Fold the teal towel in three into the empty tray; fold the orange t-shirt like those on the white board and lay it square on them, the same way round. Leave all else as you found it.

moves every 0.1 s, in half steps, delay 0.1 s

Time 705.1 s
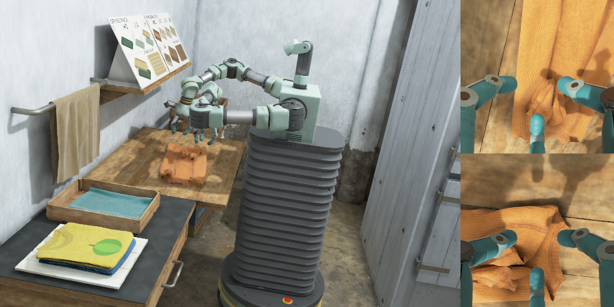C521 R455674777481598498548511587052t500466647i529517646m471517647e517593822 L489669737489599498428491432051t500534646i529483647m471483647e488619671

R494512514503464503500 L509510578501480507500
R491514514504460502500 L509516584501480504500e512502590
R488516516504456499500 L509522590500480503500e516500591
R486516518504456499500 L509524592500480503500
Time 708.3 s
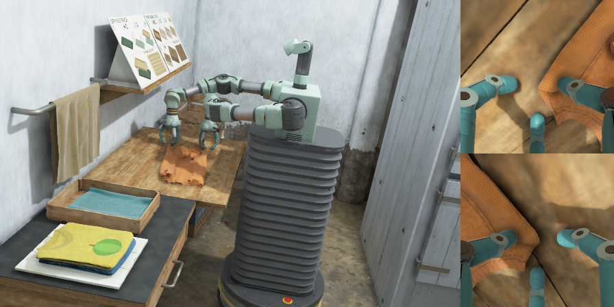C521 R446694787504600491460510591052t500466647i529517646m471517647e509612808 L492694786496599490462490408051t500534646i529483647m471483647e506627722

hold
R504496496 L502496496
L502496493
hold
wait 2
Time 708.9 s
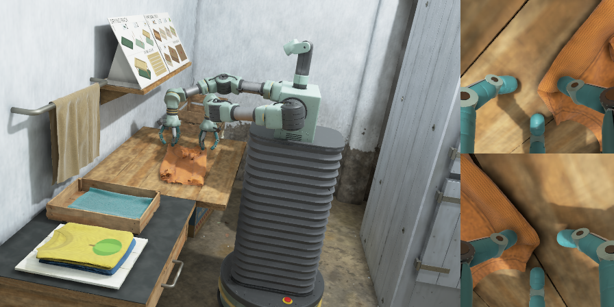C521 R446694787504600491460510591052t500466647i529517646m471517647e509612808 L492694785496599491462490408051t500534646i529483647m471483647e506627721

R504498496 L502498496
R503500494 L502500493
R505502493 L503502489
R505504493 L502502487
hold
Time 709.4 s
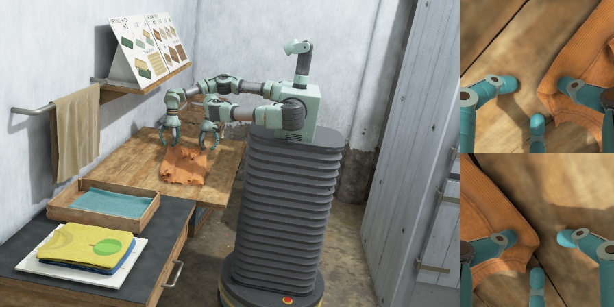C521 R446694786504600491460510591052t500466646i529517646m471517647e509612808 L492695785496599490462490408051t500534646i529483647m471483647e505628721

hold
L503500497
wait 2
R504496496t500505500i496498500m504498500 L502500496t500496500i496502500m505502500
R503496494 L500500494
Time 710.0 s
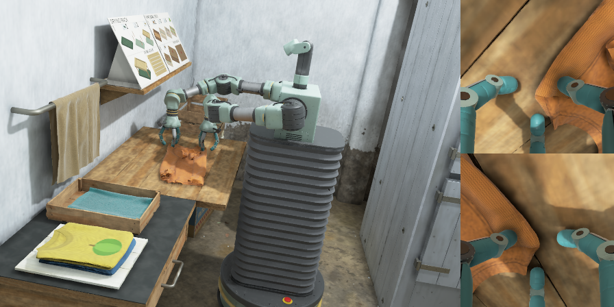C521 R446695786504600491460510591052t500466646i529517646m471517646e509613808 L492695784496599491462490408051t500534646i529483646m471484647e505628720

R505496493t500505500i496498500m504498500 L500500492t500496500i496502500
R505498493t500505500i496498500m504498500 L500498492t500496500i496502500m504503500
R505498493t500505500i496498500m504498500 L500498492t500496500i496502500m504503500
R506496495t500505500i496498500m504497500 L499498493t500496500i496503500m504503500
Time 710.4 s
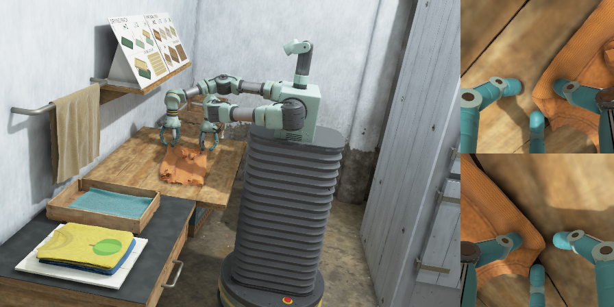C521 R446695785504600491460510591038t500474647i524514646m476514646e509613808 L492695783496599491462490408038t500528646i524486646m477487647e504628719

R506496495t500505500i496498500m504497500 L499498493t500496500i496503500m504502500
R506496495t500505500i496498500m504497500 L500498492t500496500i496503500m504502500
R505496493t500505500i496497500m504498500 Lt500495500i496502500m504502500
R505496493t500505500i496497500m504498500 L502498493t500495500i496502500m504503500
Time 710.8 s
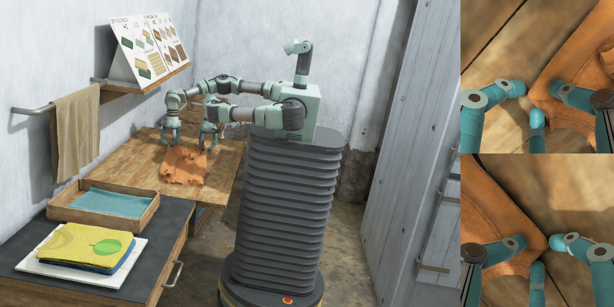C521 R446695784504600491460510591027t500480647i519511646m481511647e509612808 L491695782496599491462490408028t500523646i519489646m481489647e503628718

R505496493t500505500i496497500m504498500 L500498494t500495500i496502500m504503500
R506498495t500505500i496498500m504498500 L499498493t500495500i496502500m504503500
R506498495t500505500i496498500m504498500 L499498493t500495500i496502500m505503500
R506498495t500506500i496498500m504497500 L500498492t500495500i496503500m505503500
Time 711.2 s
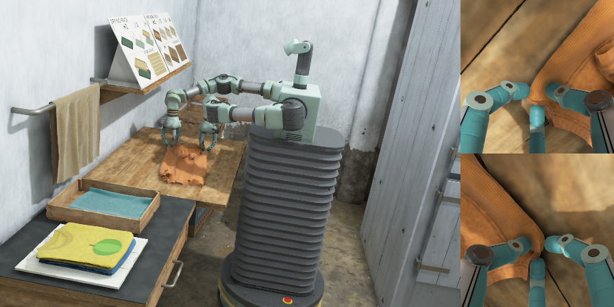C521 R447695784504600491460510591018t500485647i515509647m485509647e509612808 L491695781496599490462490408020t500518647i515491647m485491647e503628718

R506498492t500506500i496497500m504497500 L500498492t500494500i496503500m505503500
Rt500506500i496497500m505497500 Lt500494499i496503500m506503499
R505498493t500507499i496497500m505497500 L499500493t500493499i495503500m506504499
R506498495t500507499i495497500m506496499 Lt500493500i495503500m506504499
